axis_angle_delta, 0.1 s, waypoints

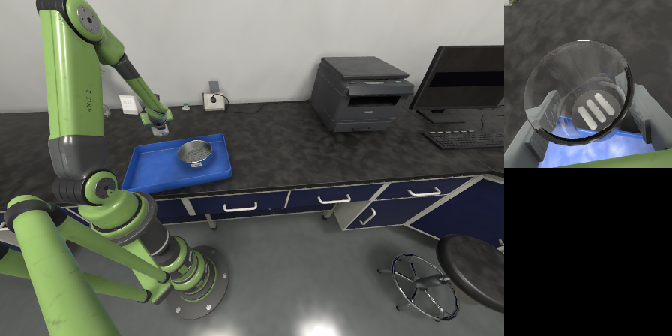R 307 349 945, 16 74 -65, 95 -29 -10, 71. Camera 61 -429 1386, 52 43 -73, 64 -77 0

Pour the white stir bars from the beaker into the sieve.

position: -1.5 -5.2 0.2; rotation: -0.30 0.94 -0.18 8.2; gripper: 6.1
